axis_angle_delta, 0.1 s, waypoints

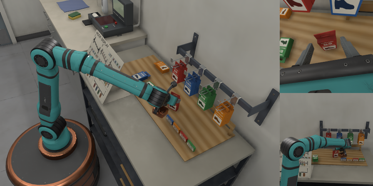R 579 -527 123, 77 13 -63, 16 -99 0, 72. Base. Camera -208 -1056 1031, 51 51 -69, 72 -69 3

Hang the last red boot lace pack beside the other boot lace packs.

position: 2.5 0.4 -1.9; rotation: -0.46 -0.60 -0.66 0.5
base: 0.1 -0.1 0.0
